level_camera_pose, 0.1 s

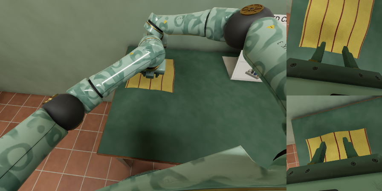R 61 434 592, 6 87 49, 99 -1 -10, 47. L 34 435 412, 5 91 41, 99 0 -11, 47. Base. Head -15 56. Camera 1326, 0 83 56, 100 0 0
R515608398506587549599499490047 L509609353505591541599500489047 B500500500 E500500

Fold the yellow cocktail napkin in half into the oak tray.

R516614400506587550599499490047 L509614355505591542599500489047
